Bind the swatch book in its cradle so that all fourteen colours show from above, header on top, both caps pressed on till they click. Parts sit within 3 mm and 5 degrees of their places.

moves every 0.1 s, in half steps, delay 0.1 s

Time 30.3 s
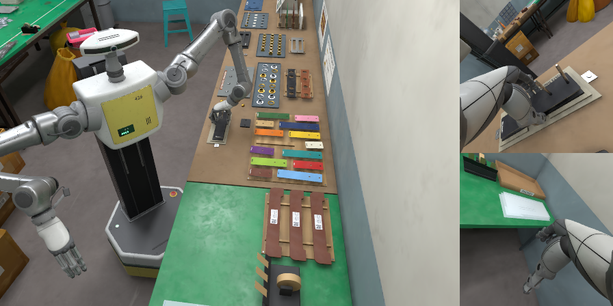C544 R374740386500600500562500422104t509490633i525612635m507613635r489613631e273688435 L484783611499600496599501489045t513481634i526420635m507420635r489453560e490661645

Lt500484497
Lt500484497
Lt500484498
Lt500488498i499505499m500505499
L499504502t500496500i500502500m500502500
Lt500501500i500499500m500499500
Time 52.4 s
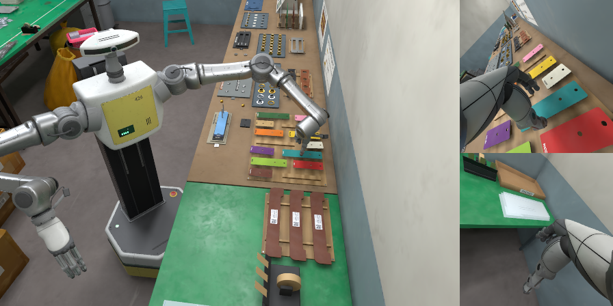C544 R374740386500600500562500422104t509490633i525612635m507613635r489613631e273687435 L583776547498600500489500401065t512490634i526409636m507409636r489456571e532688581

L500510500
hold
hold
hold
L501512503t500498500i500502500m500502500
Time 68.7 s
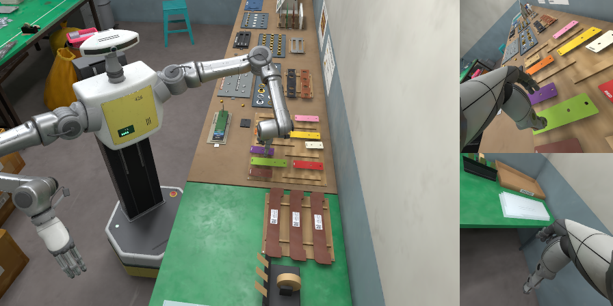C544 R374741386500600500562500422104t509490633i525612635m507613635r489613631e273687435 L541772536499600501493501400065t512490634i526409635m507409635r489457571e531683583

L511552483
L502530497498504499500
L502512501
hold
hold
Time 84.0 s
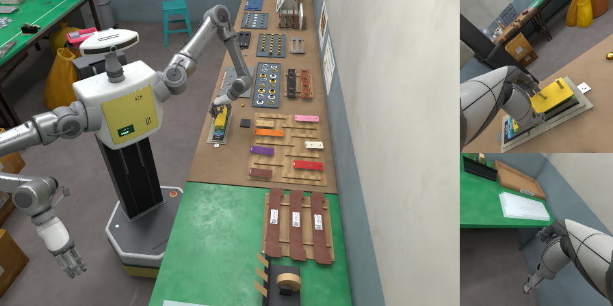C544 R374740386500600500562500422104t509490633i525612635m507613635r489613631e273688435 L484777615500600500599500489045t513481634i526420635m507419635r489453560e483658648

L497506501t500485498
Lt500485497
Lt499486497
Lt499486497
Lt499485498
Lt500492499i500503499m500503499
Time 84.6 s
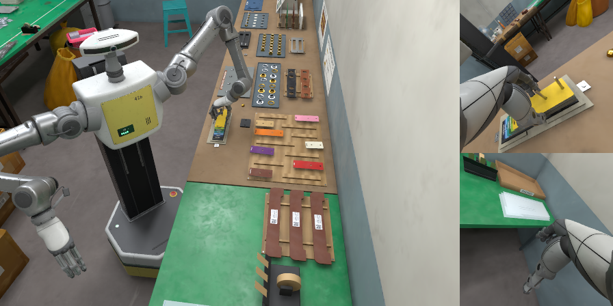C544 R374740386500600500562500422104t509490633i525612635m507613635r489613631e273688435 L484778615500600500599500489047t513482634i526419635m507419635r489453560e485658647

Lt500500501i500500501m500500501
Lt500501500i500499500m500499500
hold
L500498500t500500499i500499499m500499499
L500492500t500501500i500498500m500499500
L499476502t499504500i500495500m500495500
L498450503t499507500i500491500m500491500r500502505
L515436495500512500500
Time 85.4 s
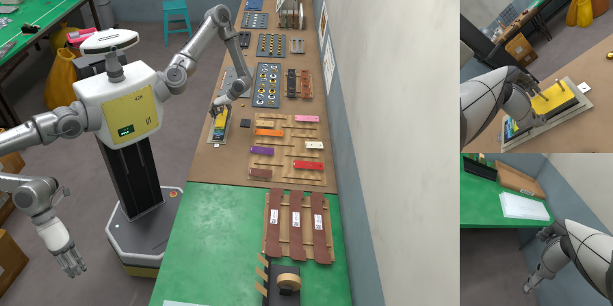C544 R374740386500600500562500422104t509490633i525612635m507613635r489613631e273688435 L484772615500600500599500489058t512487634i526413635m507413635r489454562e480655649

L544434483500534500500r500501506
L570448471500552500500r500501506
L586470464502560501500
L590488464503564499500r500501503e573534470
L590496464501566498500
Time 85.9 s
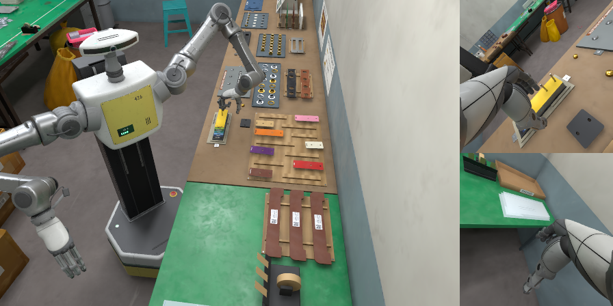C544 R374740386500600500562500422104t509490633i525612635m507613635r489613631e273688435 L500761608499600500588501452066t512490633i526409635m507409635r489456570e485656646

L589498463499566497500
L589500463501566498500r500500501
L590504462501566498500
L590510462501566498500
L589516463501566498500
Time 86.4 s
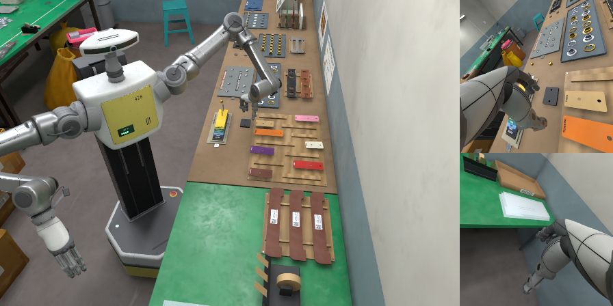C544 R374740386500600500562500422104t509490633i525612635m507613635r489613631e273688435 L526762598499600500539500408066t512490633i526409635m507409635r489456572e504665634

L589522463499566497500
L582538466499562497500
L570560471499552497500
L548566480501536498500
L524558491501520498500
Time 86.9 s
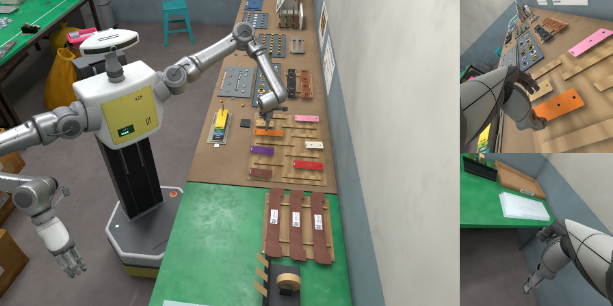C544 R374740386500600500562500422104t509490633i525612635m507613635r489613631e273688435 L546774590499600500491500400066t512490633i526409635m507409635r489456572e514672624

L507540497499508497500
L500520500
L498506499
hold
hold
hold
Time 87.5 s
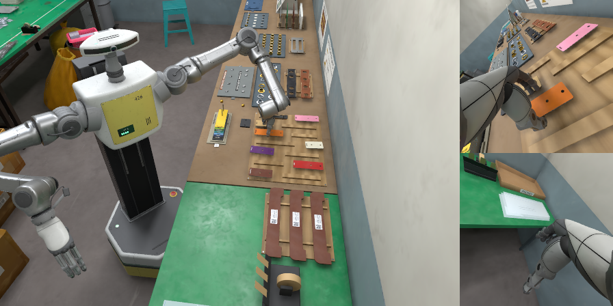C544 R374740386500600500562500422104t509490633i525612635m507613635r489613631e273687435 L547780589500600500487500401066t512490633i526409635m507409635r489456572e517675622

hold
hold
L499496502
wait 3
L500514500t501495500i500504500m500503500
L500528500500502500500t501492500i500508500m500507500
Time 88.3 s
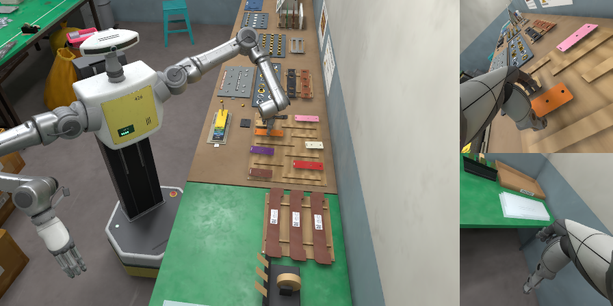C544 R374740386500600500562500422104t509490633i525612635m507613635r489613631e273687435 L547781589500600500487500401064t512489633i526410635m507409635r489456572e517675622

L499522502t502489500i500510500m500510500
Lt501491500i500505500m500506500
Lt500497500i499504500m500505500
Lt499500500i499501500m500501500
Lt500494499i499504500m500503499r500500498
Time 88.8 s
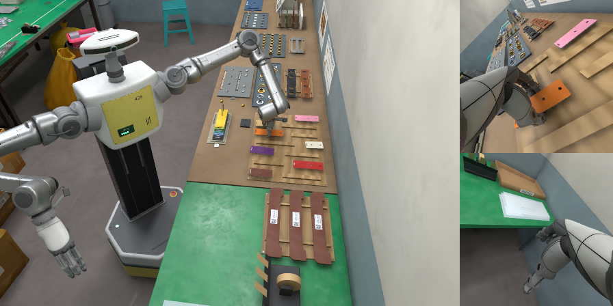C544 R374740386500600500562500422104t509490633i525612635m507613635r489613631e273687435 L547784589500600500487500401048t513482634i525418635m507418635r489456572e518677621

Lt501487498i500505499m500505498r500500497
L499494502t501486498i500506499m500506498r500500497
L499484502t501486498i500508499m500507499r500500497
L497462501500498500500t501486498r500500497
L492438502500494500500t501486498i499507499r500500497
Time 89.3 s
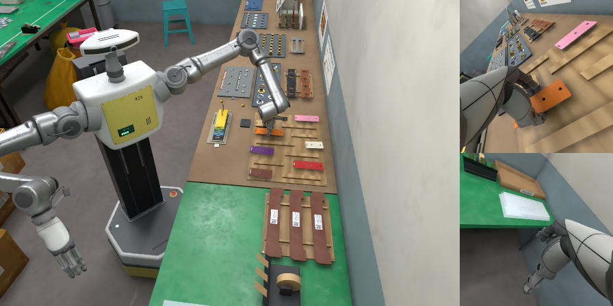C544 R374740386500600500562500422104t509490633i525612635m507613635r489613631e273687435 L547780589500600500487500401046t514480634i526419635m507419635r489456567e517675622

L473414514500482500500t501486498r500500497
L450404523500466500500t501486498r500499497
L430422529500450500500t501486498r500499497
L418448534499442502500t501486498r500499497
L414470536499438502500t501486498e458484540
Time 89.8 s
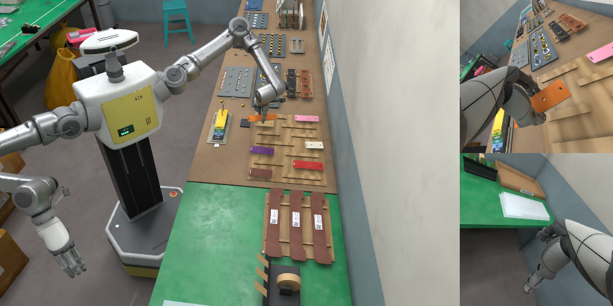C544 R374740386500600500562500422104t509490633i525612635m507613635r489613631e273687435 L536761594501600500516500401046t514480634i526419635m507419635r489455562e508667631

L413482538499436502500t500486498r500499499e456482536
L413490538501436503500t500486498r499498499e454480535
L411492541501436503500t500486498e449480537
L410494538499436502500t500486498
L410498538499436502500t500486498
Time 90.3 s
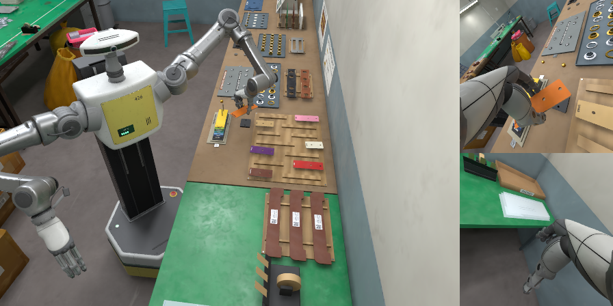C544 R374740386500600500562500422104t509490633i525612635m507613635r489613631e273688435 L510757605501600500572499430046t513480634i526419635m507419635r488453560e491659643

L413502538501436503500t500486498
L413504538499438502500t500486498
L419510535499442502500t500486497e428478528
L429514531499450502500t500486497
L449520522499464502500t500486498
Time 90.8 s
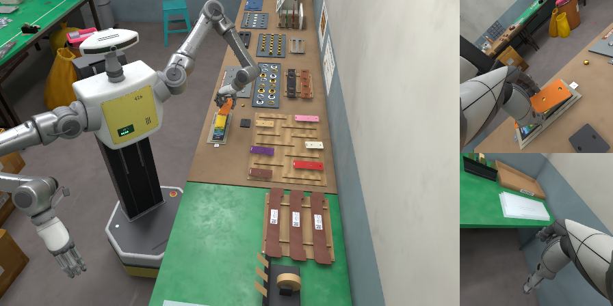C544 R374740386500600500562500422104t509490633i525612635m507613635r489613631e273688435 L489759614501600500597499477045t514480634i526419635m507419635r488453560e473653651

L467522515499476502500t500486498
L486516508t500486498
L495506504500496500500t500486498
Lt500486498
Lt500486498m499507498
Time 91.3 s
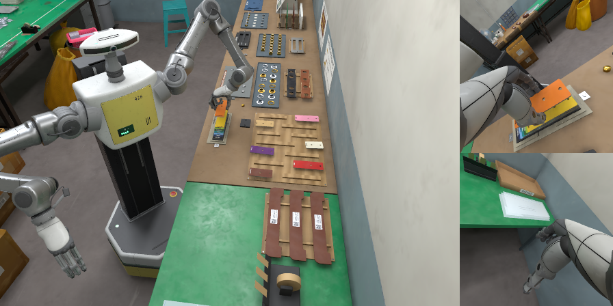C544 R374740386500600500562500422104t509490633i525612635m507613635r489613631e273688435 L484762616500600500599500488046t513480634i526419635m507419635r488453560e471652652

Lt500486498
L499500502t500486497
Lt500486497
Lt500486497
L499504502t500486498
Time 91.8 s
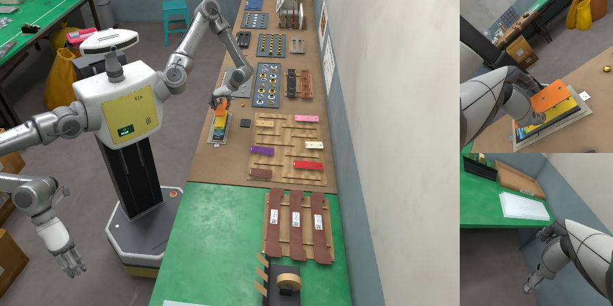C544 R374740386500600500562500422104t509490633i525612635m507613635r489613631e273688435 L484762616500600500599500488045t514481634i526419635m506419635r488453560e471652652

L500514504t500486498
L501518503t500486498
L501514503t500486498
L499514502t500486498
L497514501t500486498
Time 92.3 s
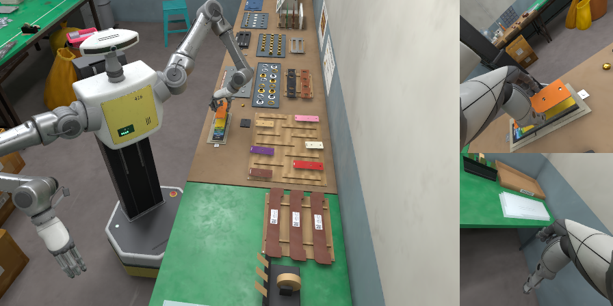C544 R374740386500600500562500422104t509490633i525612635m507613635r489613631e273688435 L485767616500600500599500488046t513481634i526419635m506419635r488453560e474653651

L497520501t500486498
L499528502t500486498e520516498
L499534502t499486498
L499536502t499485498
L499530502t499485498
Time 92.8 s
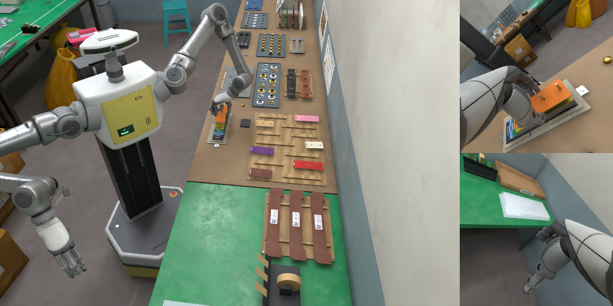C544 R374740386500600500562500422104t509490633i525612635m507613635r489613631e273688435 L484775616500600500599500488046t513481634i526419635m506419635r488453560e481657649

L499516502t499485498
L499506502t499486497
Lt499486497
Lt499486497
Lt499486498m500506499
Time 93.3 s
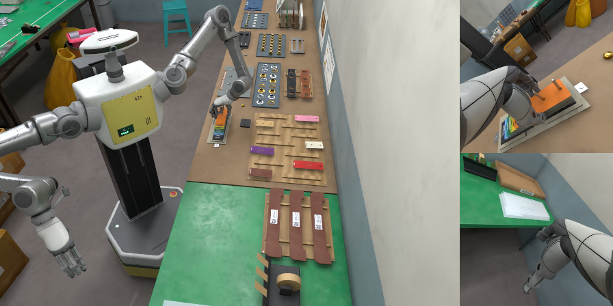C544 R374740386500600500562500422104t509490633i525612635m507613635r489613631e273688435 L485777616500600500599500488045t513481634i526419635m506419635r488453560e483658648

Lt499486498
Lt499486498
Lt499489499i500505500m500505499
Lt500496500i500502500m500502500
L499502502t500501500i500499500m500499500
hold
L500498500i500499500m500499500
L500494500t500501500i500499500m500499500
L499488502t500503500i500497500m500497500
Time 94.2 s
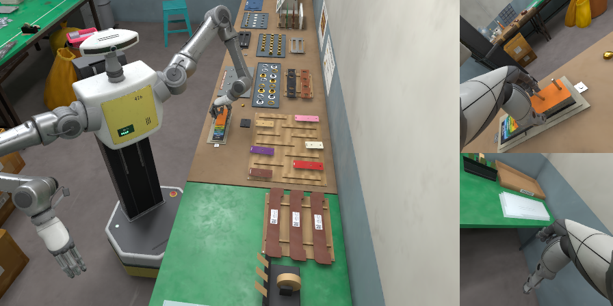C544 R374740386500600500562500422104t509490633i525612635m507613635r489613631e273688435 L485777616500600500599500488049t513482634i526417635m507417635r488453560e483658648

L501466498500502500500t499506500i500494500m500493500r500501503
L511446490500506500500t499507500i500492500m500492500r501503507
L541444464500520500500r501503507e503502499
L572452437500532500500t500502500r500502506e549522481
L595468420500540500500r500501504e585534461
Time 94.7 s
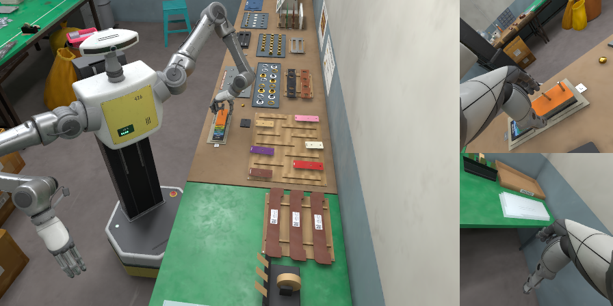C544 R374740386500600500562500422104t509490633i525612635m507613635r489613631e273688435 L489767613500600500598500482064t512489634i526409635m507409635r489456566e479656649

L600480416500544500500r500500503e599538446
L601488414500544500500e601542436
L598492415500544500500
L598494415501546498500
L599496413499546497500
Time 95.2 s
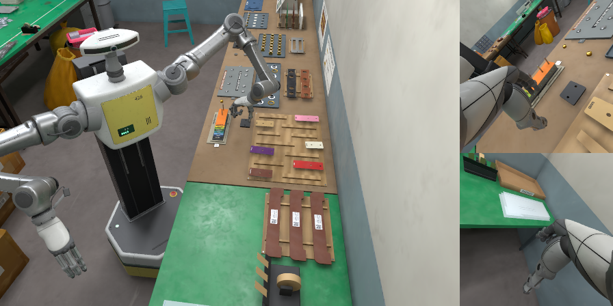C544 R374740386500600500562500422104t509490633i525612635m507613635r489613631e273688435 L517762588499600500582501442065t512490634i526409635m507408635r489456571e508668631

L599498413499544497500
L600498416499544497500
L600500416499546497500
L598504415499546497500
L598506415499544497500e543524397
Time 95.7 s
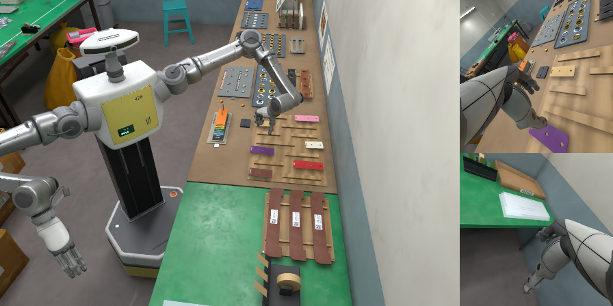C544 R374740386500600500562500422104t509490633i525612635m507613635r489613631e273687435 L545761565499600500551500414065t512490634i526409635m507408635r489456571e525677607

L598506415499544497500
L598508415500546496500
L598514415500546496500
L600520416499544497500
L595530420499542497500
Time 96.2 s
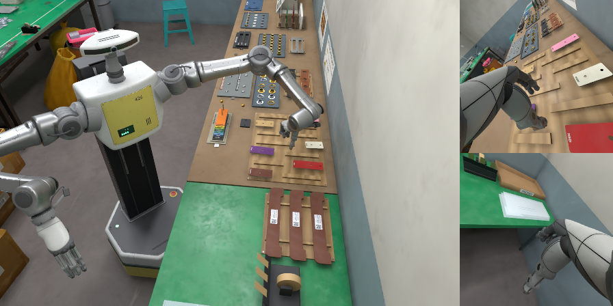C544 R374740386500600500562500422104t509490633i525612635m507613635r489613631e273687435 L571765542498600500513501401065t512490634i526409635m507408635r489456571e532684579

L580544432499538494500
L562556446499530494500
L538554469499518494500
L517546487499510497500
L504526498499504497500
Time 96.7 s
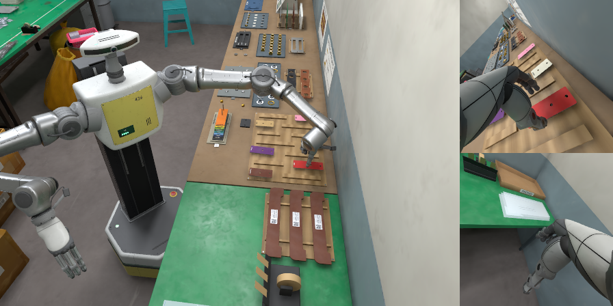C544 R374741386500600500562500422104t509490633i525612635m507613635r489613631e273687435 L588777528499600500488500401065t512490634i526409635m507408635r489456571e532694562

L500510500
hold
L499500502
hold
hold
L499512502t500498500i500502500m500502500
